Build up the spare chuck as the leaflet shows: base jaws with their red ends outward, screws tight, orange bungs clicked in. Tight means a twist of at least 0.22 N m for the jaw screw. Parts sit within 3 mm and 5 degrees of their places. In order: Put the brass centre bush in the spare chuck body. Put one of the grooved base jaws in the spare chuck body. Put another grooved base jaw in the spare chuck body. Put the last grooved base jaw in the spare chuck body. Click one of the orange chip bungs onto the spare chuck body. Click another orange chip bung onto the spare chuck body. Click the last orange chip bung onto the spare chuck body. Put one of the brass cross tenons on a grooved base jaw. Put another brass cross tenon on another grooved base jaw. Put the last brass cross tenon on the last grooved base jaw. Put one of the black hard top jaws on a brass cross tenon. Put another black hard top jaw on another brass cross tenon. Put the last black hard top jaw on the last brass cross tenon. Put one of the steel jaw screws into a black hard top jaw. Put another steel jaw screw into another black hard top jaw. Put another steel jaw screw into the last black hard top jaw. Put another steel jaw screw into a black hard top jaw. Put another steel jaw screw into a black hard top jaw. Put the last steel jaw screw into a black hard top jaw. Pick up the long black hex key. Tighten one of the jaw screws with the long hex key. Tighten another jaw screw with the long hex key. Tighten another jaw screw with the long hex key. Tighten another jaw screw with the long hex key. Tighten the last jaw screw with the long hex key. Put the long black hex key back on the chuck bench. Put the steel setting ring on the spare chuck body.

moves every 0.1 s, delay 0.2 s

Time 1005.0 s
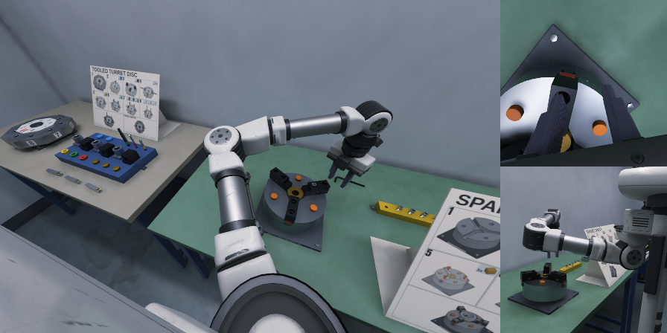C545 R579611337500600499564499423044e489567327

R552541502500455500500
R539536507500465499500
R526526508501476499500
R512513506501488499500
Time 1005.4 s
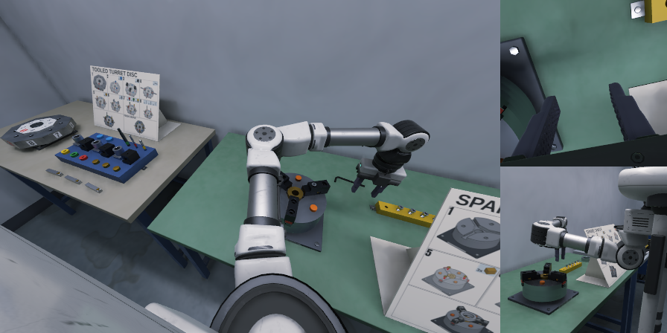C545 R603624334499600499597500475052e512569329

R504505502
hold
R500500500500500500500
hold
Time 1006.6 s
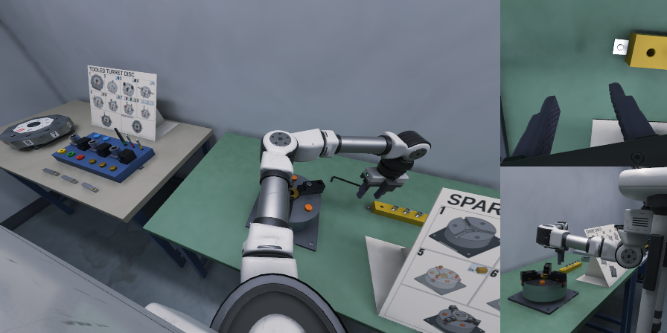C545 R610631336500600500600500497052e518572329

B512460501
R500500500 B512460500
B511462500
B510466500
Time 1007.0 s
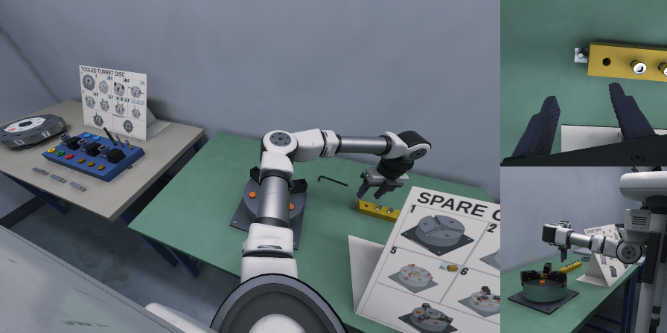C545 R610631336500600500600500497052e517572329

B508472500
B506479500
B504488501
hold
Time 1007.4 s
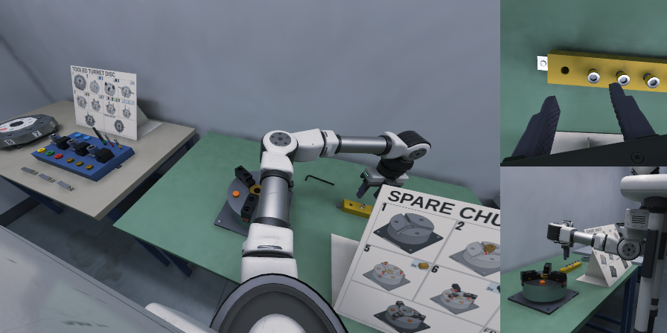C545 R610631336500600500600500497052e517572329

hold
hold
hold
hold
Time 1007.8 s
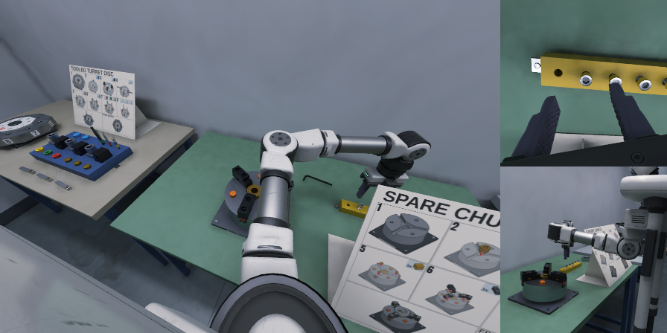C545 R610631336500600500600500497052e519572329

hold
hold
R501506499500500500480
R501513499
R501522499
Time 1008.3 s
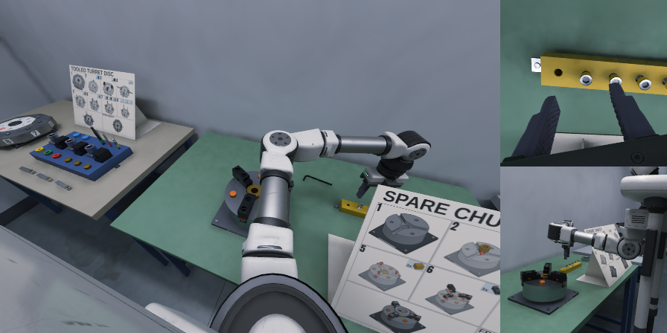C545 R610631336500600500600500497052e519572329

R502525499
R501524498
R501518499
R500512500
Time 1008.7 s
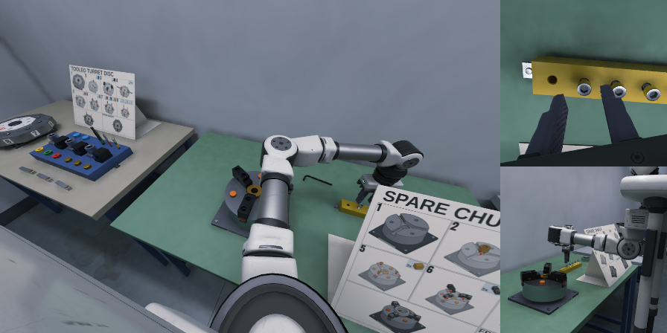C545 R611640336500600500600500497032e520575329

R500508500
R500504500
hold
hold
